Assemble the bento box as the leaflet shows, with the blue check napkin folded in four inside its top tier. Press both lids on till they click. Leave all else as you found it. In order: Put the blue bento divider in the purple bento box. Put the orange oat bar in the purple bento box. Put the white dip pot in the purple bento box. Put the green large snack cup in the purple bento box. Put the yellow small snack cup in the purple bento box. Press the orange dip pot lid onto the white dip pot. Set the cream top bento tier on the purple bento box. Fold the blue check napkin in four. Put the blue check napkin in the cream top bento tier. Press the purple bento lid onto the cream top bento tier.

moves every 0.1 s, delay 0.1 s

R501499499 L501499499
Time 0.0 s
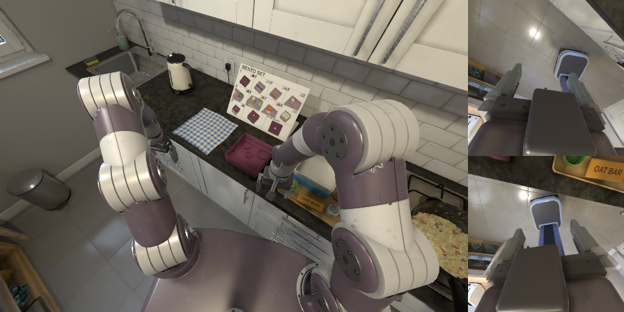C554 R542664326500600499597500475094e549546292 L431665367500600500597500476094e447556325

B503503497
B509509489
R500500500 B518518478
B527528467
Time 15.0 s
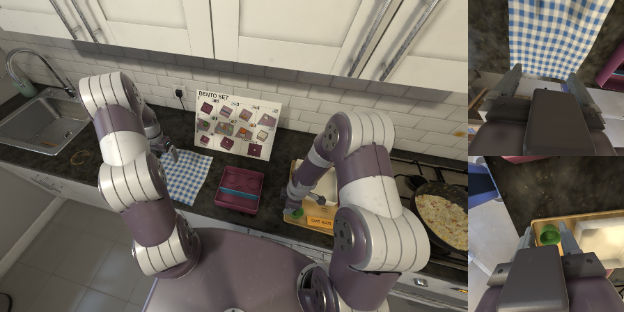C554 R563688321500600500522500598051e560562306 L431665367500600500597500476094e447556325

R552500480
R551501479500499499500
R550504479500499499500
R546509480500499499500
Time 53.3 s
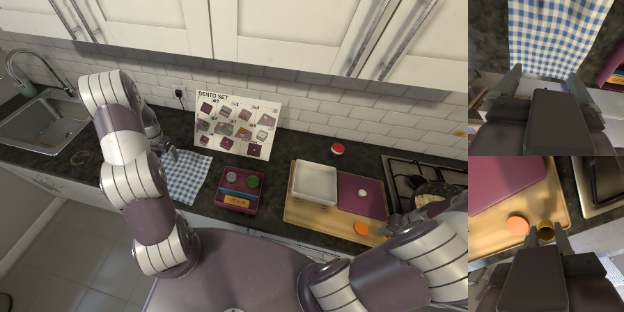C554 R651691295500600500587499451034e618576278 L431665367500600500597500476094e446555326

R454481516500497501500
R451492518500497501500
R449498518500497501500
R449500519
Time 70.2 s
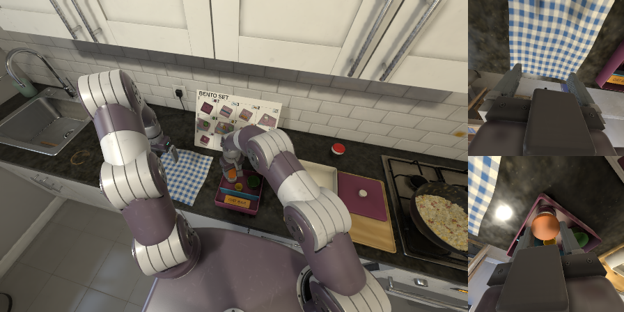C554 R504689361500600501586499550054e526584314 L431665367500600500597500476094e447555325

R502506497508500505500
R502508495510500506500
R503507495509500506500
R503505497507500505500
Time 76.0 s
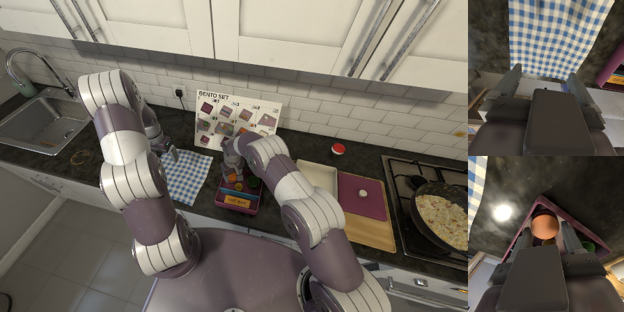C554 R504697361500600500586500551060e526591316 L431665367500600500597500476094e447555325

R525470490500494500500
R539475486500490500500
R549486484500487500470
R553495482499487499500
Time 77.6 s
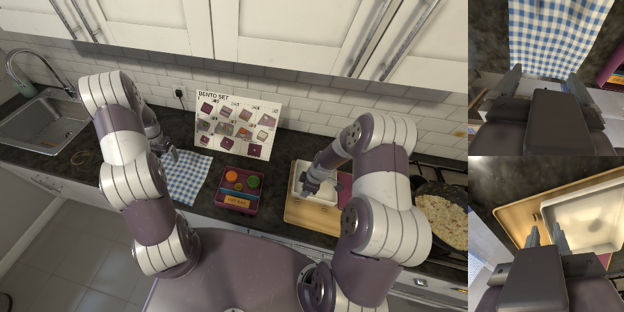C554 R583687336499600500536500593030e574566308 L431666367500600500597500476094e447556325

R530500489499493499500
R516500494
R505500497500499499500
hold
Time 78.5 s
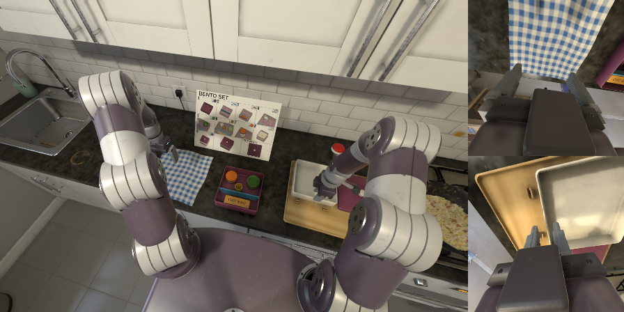C554 R594688333500600500528500596030e583566306 L431665367500600500597500476094e446556325

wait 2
R500508499500500500487
R500517499
R500521499
R500520499
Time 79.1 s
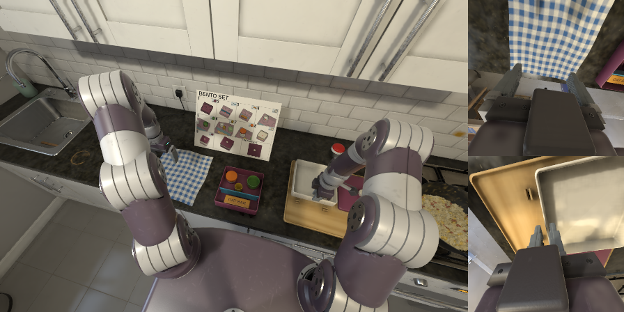C554 R594692333500600500528501596017e583569307 L431665367500600500597500476094e447556325

R500514499
R500507499500500500483
R500503499
R500503499
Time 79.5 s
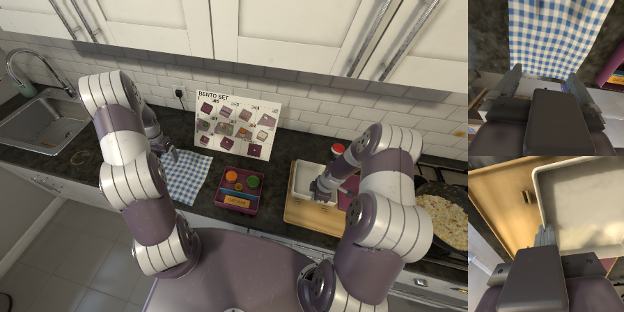C554 R594698333500600499528501596002e584575310 L431665367500600500597500476094e447556325

hold
hold
hold
hold
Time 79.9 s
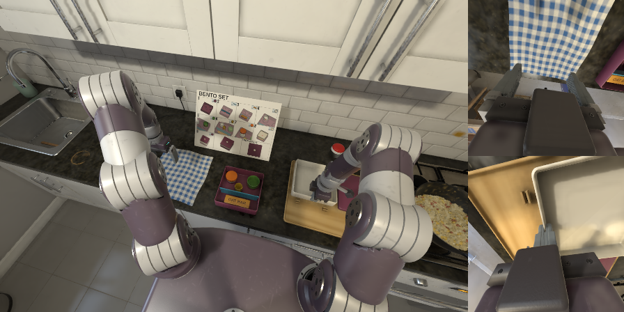C554 R594698333500600499528501596002e585575310 L431666367500600500597500476094e447556326

R500486498
R498469497
R489460497
R475462493
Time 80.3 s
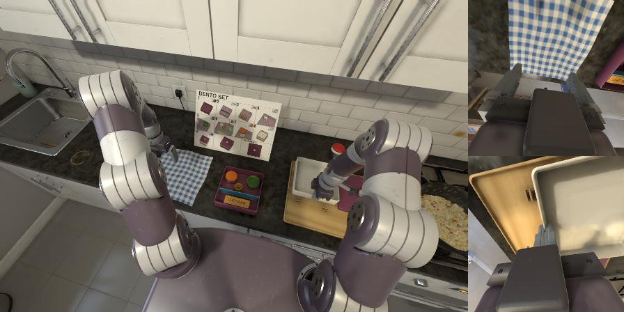C554 R593690332500600499528501596002e583570307 L431665367500600500597500476094e446556325

R461473490
R451486488500499500500
R447495489
R445498492
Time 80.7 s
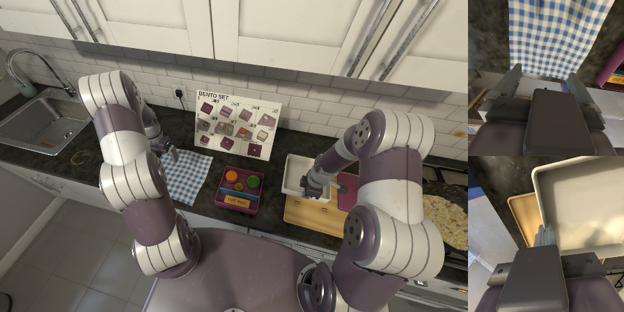C554 R576681329501600499528500596002e572559303 L431665367500600500597500476094e447556325

R445500495501499502500
R445500498
R445500501500499501500
R445499504500499501500
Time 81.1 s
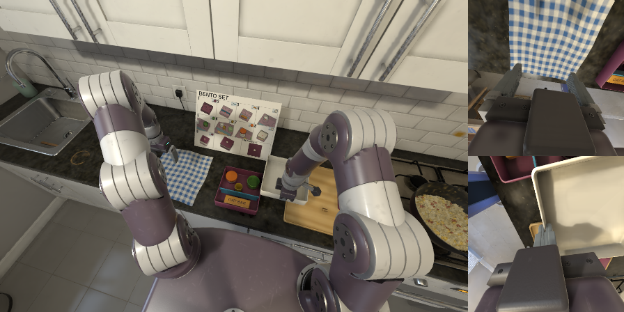C554 R553681328501600500527500596002e556558303 L431665367500600500597500476094e447556325

R445500506
R445500506
R445499507501499501500
R449499507
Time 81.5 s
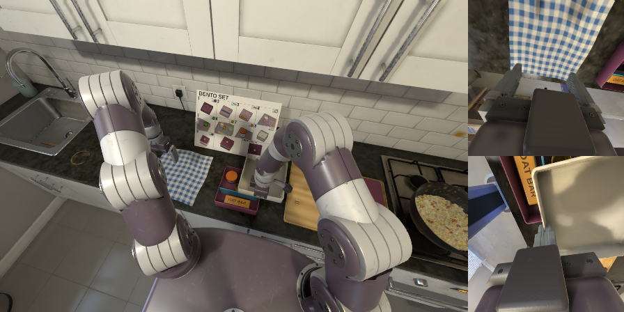C554 R530681330501600499526501597002e541560302 L431666367500600500597500476094e447556325

R459499506
R471499504
R485499502
hold
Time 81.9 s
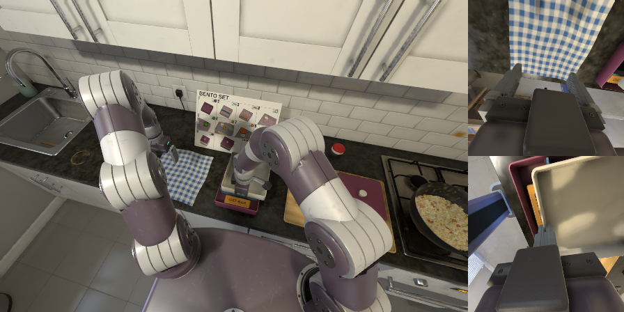C554 R514682333501600499525500597002e531563302 L432666367500600500597500476094e447556325

hold
hold
hold
hold
hold
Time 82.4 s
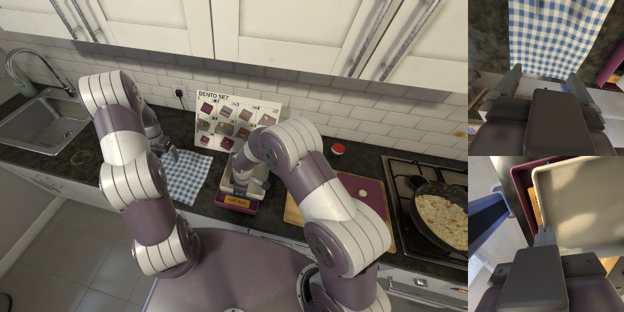C554 R514682333500600499525500597002e530564302 L431666367500600500597500476094e447556325

hold
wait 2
R495500489502499499500
R489502479503499498500
R487504476502500498500
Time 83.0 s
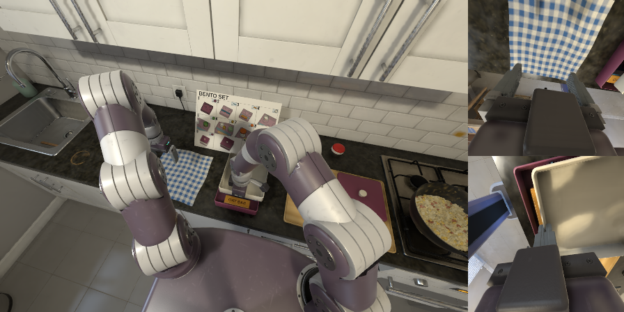C554 R512682330502600501525499597002e529563301 L431666367500600500597500476094e447556325

R488507478501500498500
R493508486
R498507494501500499500
R498504497
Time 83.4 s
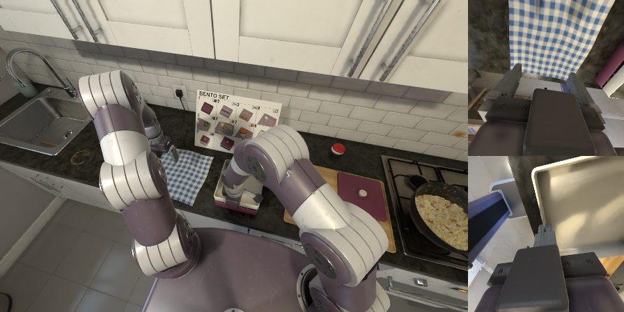C554 R508685324504600502525497597002e524564298 L432665367500600500597500476094e447556326

R496501496500500501500
R498501497499500503500
R500502499498500505500
hold
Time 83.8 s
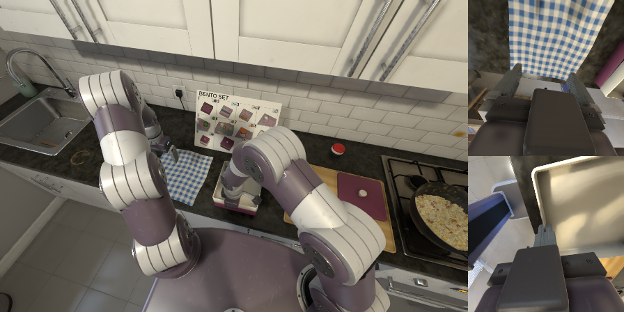C554 R507687323502600501525498597002e523565298 L431666367500600500597500476094e447556325

hold
R501500499
hold
hold
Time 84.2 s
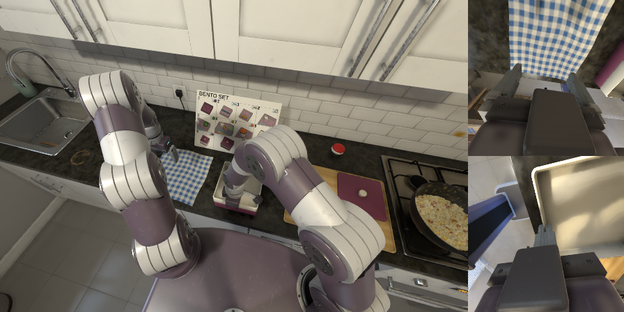C554 R507687323501600500525500597002e524566299 L431666367500600500597500476094e447556325

hold
R501500499500500501514
hold
hold
hold
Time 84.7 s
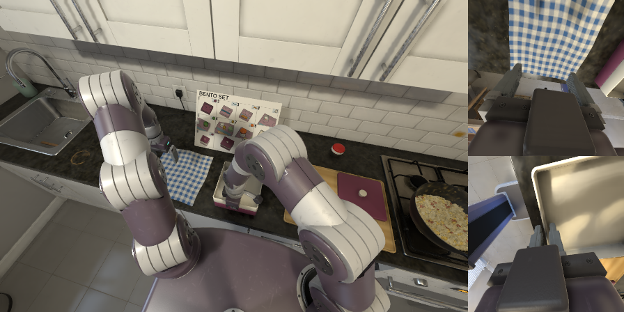C554 R507687323500600500525500597016e524566299 L432666367500600500597500476094e447556325

hold
hold
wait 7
R501485499 L508500495
R502472500500501500500 L517500491500501500500
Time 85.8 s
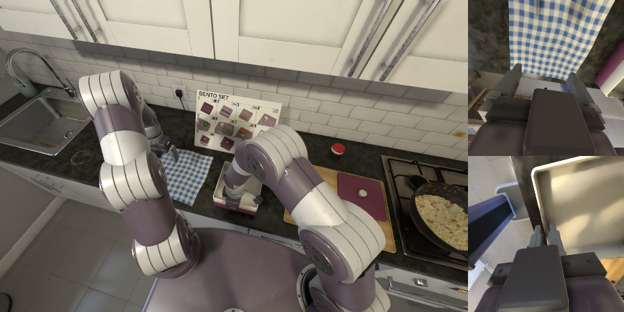C554 R507687323500600500525500597016e524566299 L432666367500600500597500476094e447556325

R507472503500506500500 L526501487500502500500
R512479509500511500500 L532501485500502500500
R515488514500515500500 L536502484500502500500
R517496518500518500524 L536503484500502500460
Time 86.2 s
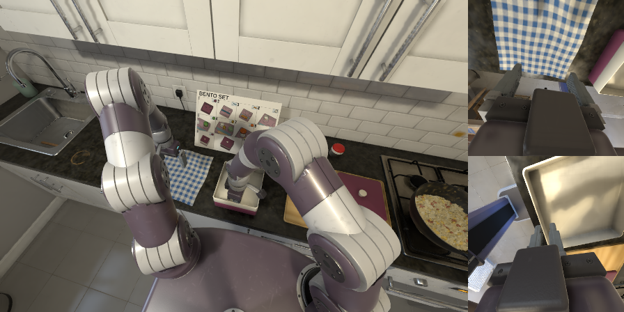C554 R510676326500600500536500593016e528558296 L443667362500600500597500474094e452553324

R518500518500520500500 L536503483500502500460
R517499518500519500500 L536503483500502499467
R517499517500519500500 L537503482500502499500
R518499516500519500500 L537502482500502499500
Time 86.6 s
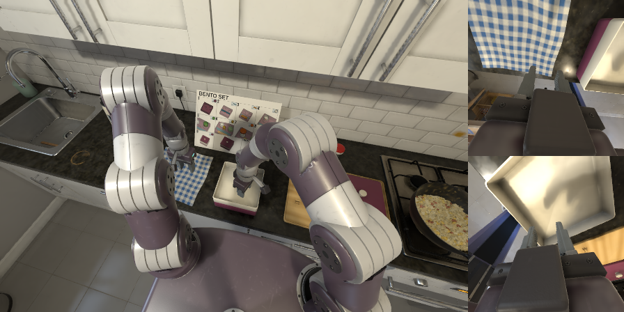C554 R517676334499600500561501579040e533559300 L458669355500600500596500471041e461551322

R518499517501519500500 L537502482500503500500
R518499517501519500500 L537503483
R518499518500519500500 L537503483500502499500
R518499518500519500500 L537503482500502499500
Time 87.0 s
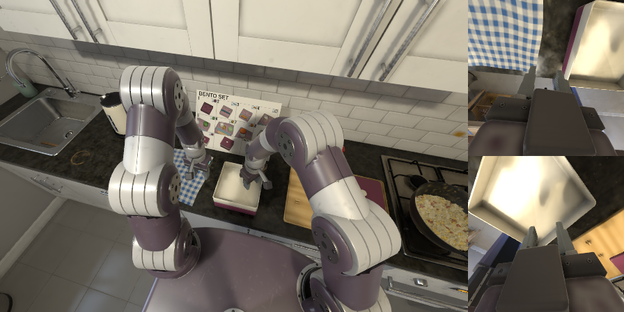C554 R524676342499600500581501559040e538561304 L473670348499600500595501468041e470550320

R518499517500519499500 L537503482500502499500
R518499517501519499500 L537503482500502499500
R518499517501519500500 L537502483500503499500
R517499517500519500500 L537503483
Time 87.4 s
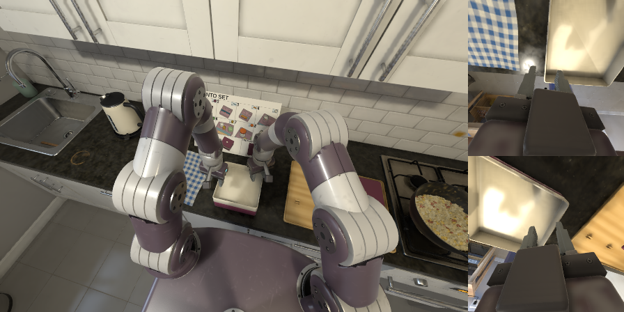C554 R532676350500600500594500533040e542563308 L489672340499600501594501465041e480550318

R517499518500519500500 L538503482499502499500
R518499518501519500500 L537503482499502499500
R518500517501519500500 L537503482500502500500
R517499517500519500500 L537503482500502500500
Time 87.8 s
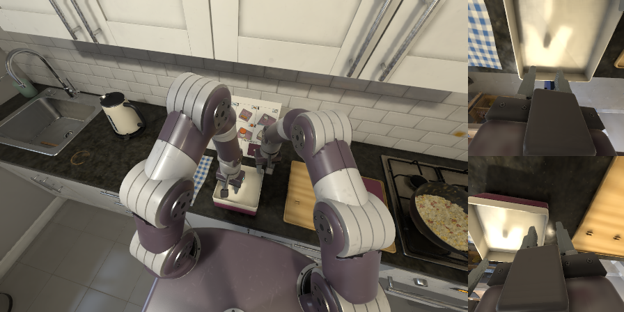C554 R539676358500600500600500505040e547566311 L504673333499600500592501462041e491551314

R517499517500519500500 L537503482500503499500
R517499517501519500500 L537504483
R517499517501519500500 L534503484499502499500
R516499517500518500500 L531503485499502499500
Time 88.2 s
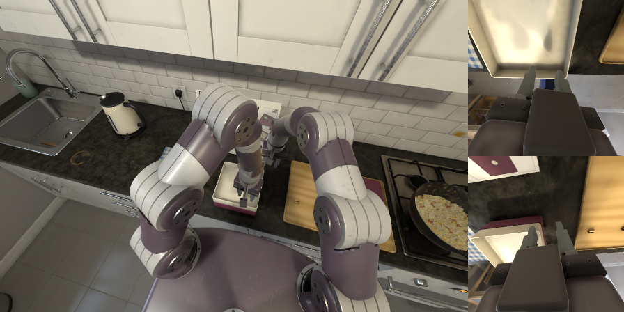C554 R546676366499600500597501476040e551570315 L519675327499600501591501459041e502553309

R512499513500515500500 L524502488
R509499509501510500500 L516501492500501499500
R504499504501505500500 L508500496
hold
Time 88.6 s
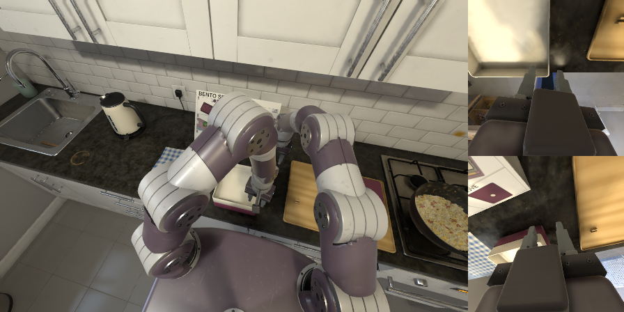C554 R551676371499600500591501459040e554573318 L527676323500600500590501457041e508555306

R499499499 L500499499
hold
hold
hold
R499499499
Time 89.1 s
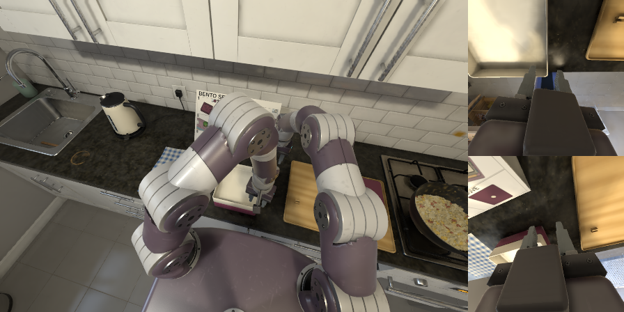C554 R551676372499600500591501458040e555574318 L528676322500600500590500457041e508555306

hold
hold
R499499499
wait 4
B500503501
B501510503
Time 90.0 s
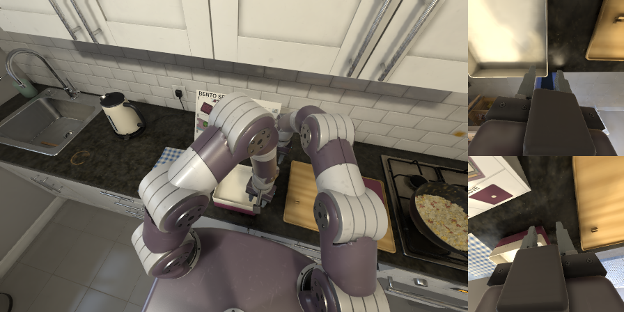C554 R551676372499600500591501458040e554574318 L528676322500600500590500457041e508555306

B501521505
R496499501500500499500 L496499500 B502532507
R494499501 B502542510
B503550512
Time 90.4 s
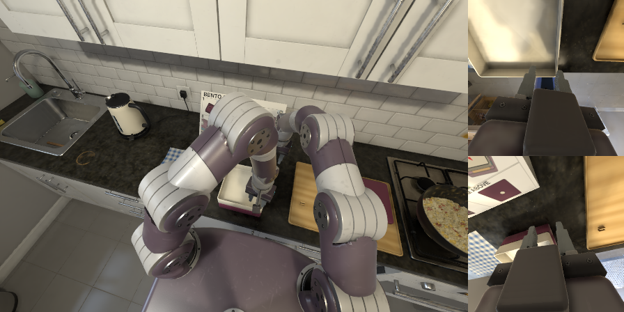C554 R550676372499600500591501458040e552574319 L527676323500600500590500457041e505555307

B503556514
B503561515
B503565516
B503568517
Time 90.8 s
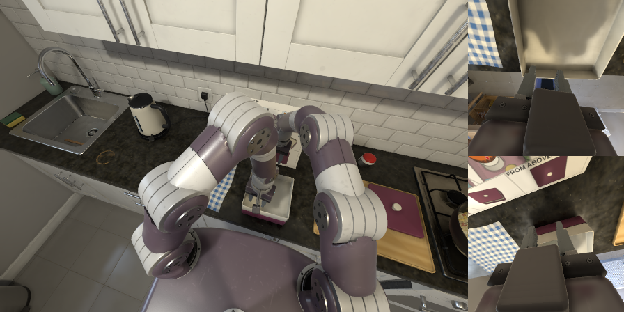C554 R551676372500600500591500458040e554574318 L528676322500600500590500457041e508555306

B503569517
B503566516
B503564515
B503559515
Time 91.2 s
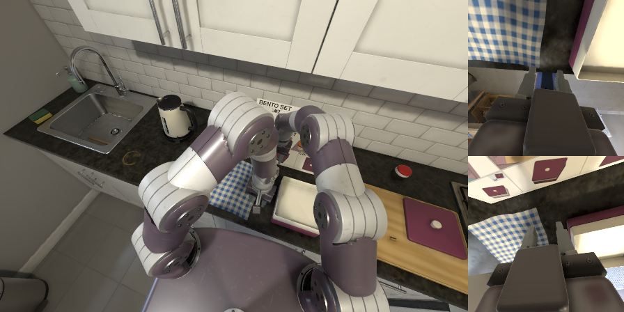C554 R551676372500600500591500458040e555574317 L529676322500600500590500457041e509555305

B502553513
B502546511
B502536509
B502526507
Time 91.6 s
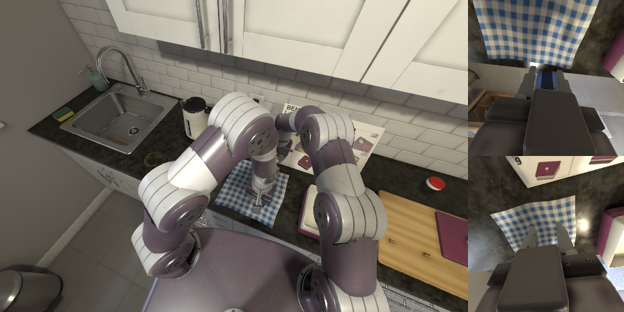C554 R552676371500600500591500458040e555574317 L529676322501600500590500457041e509555305

B501516504
B500507501
hold
hold
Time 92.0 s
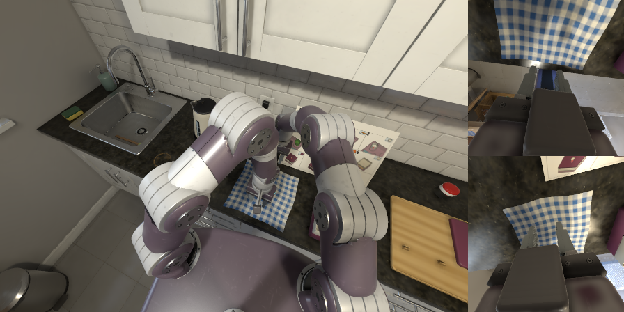C554 R552676371500600500591500458040e556574317 L529676322500600500590500457041e509555305

hold
hold
hold
hold
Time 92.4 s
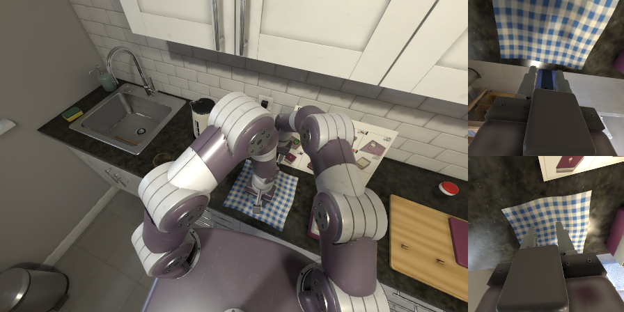C554 R551676372500600500591500458040e554574318 L528676322500600500590500457041e508555306

hold
hold
hold
hold
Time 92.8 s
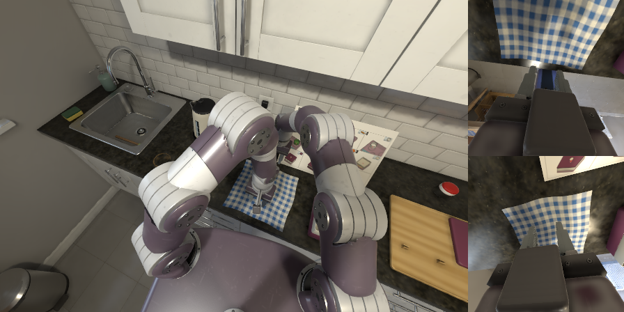C554 R551676372500600500591500458040e554574318 L528676322500600500590500457041e508555306

hold
hold
R499508500 L498509500
R497519500 L496520501
R496530502500501500500 L494530503500501500500
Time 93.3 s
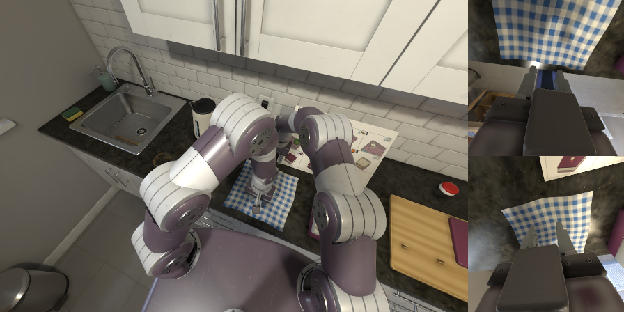C554 R551678372500600500591500458040e554575319 L528679323500600500590500457041e509556307

R495537503 L493537504
R495540503500501500500 L493540504
R495539501 L493540503
R497533500501501500500 L495534501
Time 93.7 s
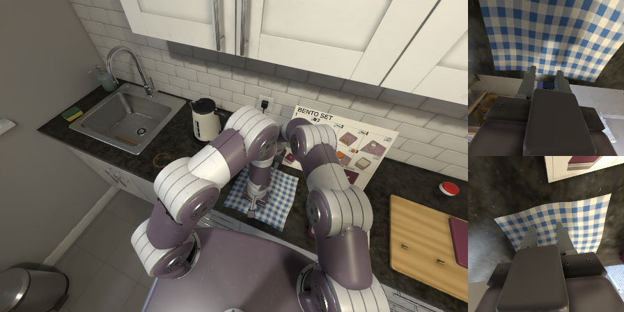C554 R549692373500600499590500457040e553587323 L526692324500600500590500456041e514568314

R498526500 L497526500
R499517500 L498517499
R500510499 L499510499
R500498499500500500500 L500501499
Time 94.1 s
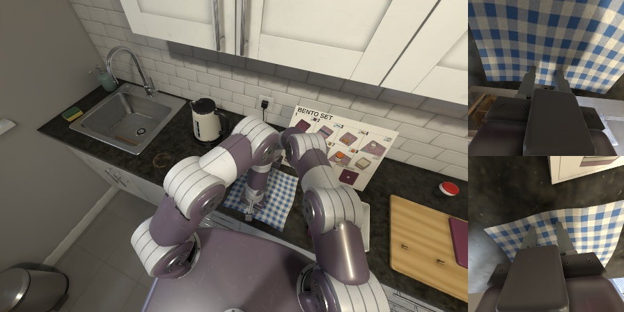C554 R548705374500600500590500456040e552597325 L524703325500600500590500456041e516578318

hold
R499496499
hold
hold
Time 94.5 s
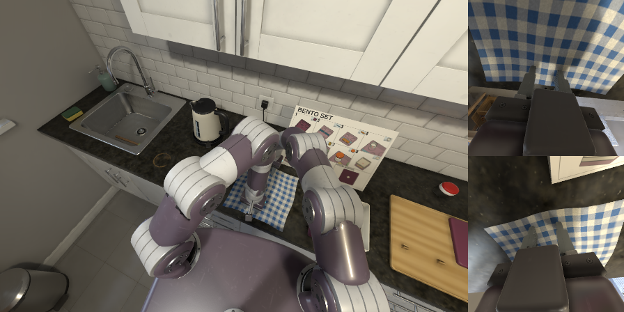C554 R548704374500600500590500456040e552596325 L524704325500600500590500456041e517578318

R500499499
hold
hold
hold
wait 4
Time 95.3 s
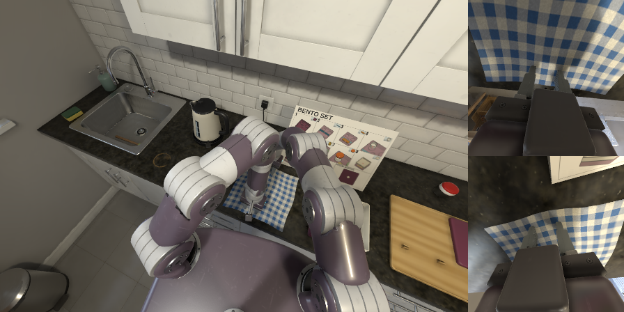C554 R548704373500600500590500456040e552596325 L524704325500600500590500456041e517578318

hold
hold
hold
hold
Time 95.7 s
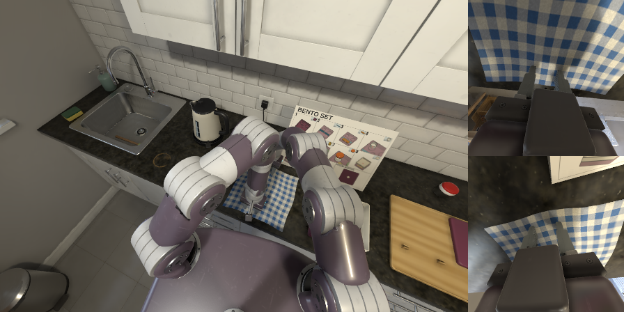C554 R548704373500600500590500456040e552596325 L524704325500600500590500456041e517578318

hold
hold
hold
hold
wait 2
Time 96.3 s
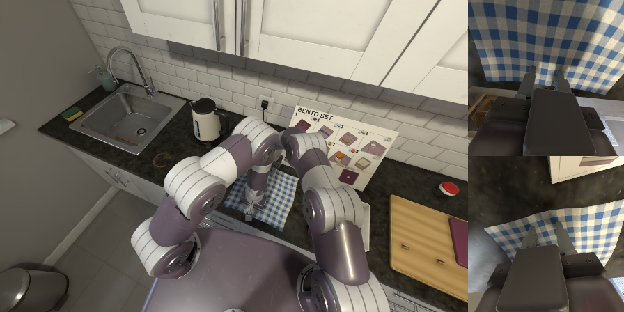C554 R548704373500600500590500456040e552596325 L524704325500600500590500456041e517578318

hold
hold
hold
hold
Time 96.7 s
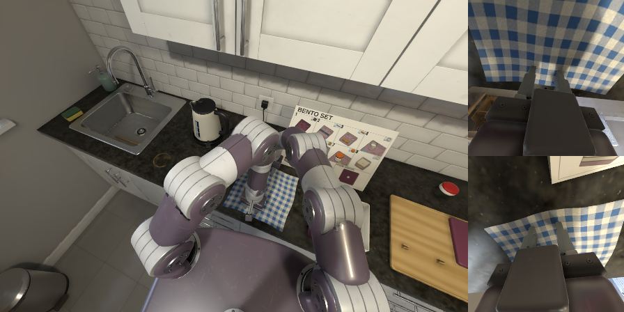C554 R548704373500600500590500456040e552596325 L524704325500600500590500456041e517578318

hold
hold
hold
hold
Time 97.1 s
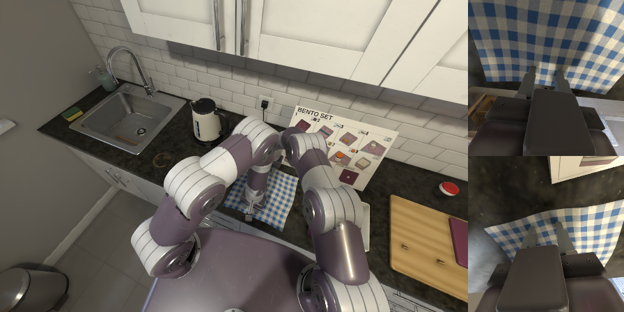C554 R548704373500600500590500456040e552596325 L524704325500600500590500456041e517578318

hold
hold
hold
hold
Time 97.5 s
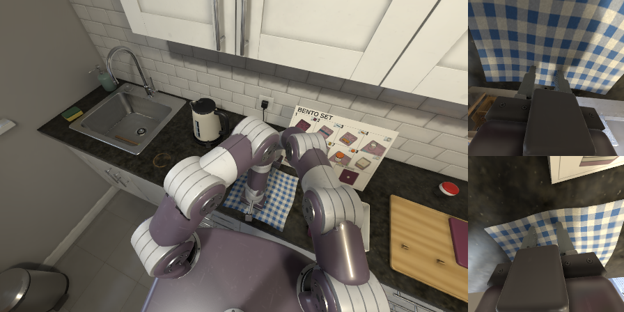C554 R548704373500600500590500456040e552596325 L524704325500600500590500456041e517578318

hold
hold
hold
hold
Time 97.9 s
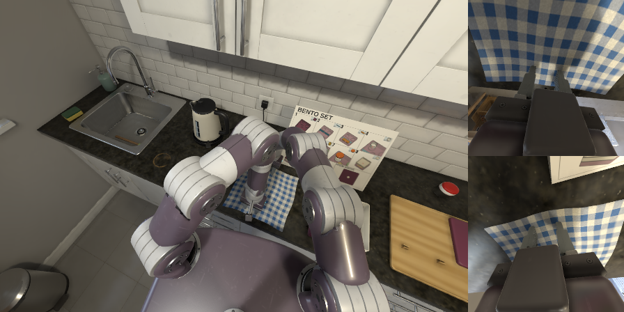C554 R548704373500600500590500456040e552596325 L524704325500600500590500456041e517578318

hold
hold
hold
hold
hold
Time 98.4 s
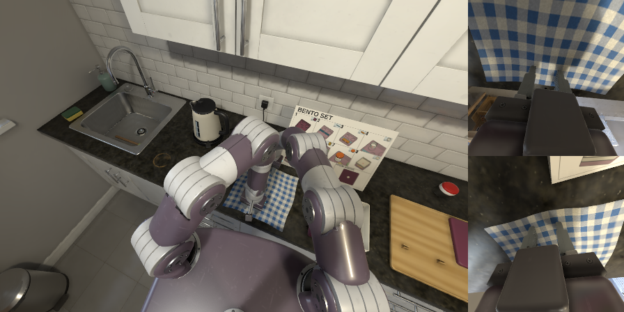C554 R548704373500600500590500456040e552596325 L524704325500600500590500456041e517578318

hold
hold
hold
hold
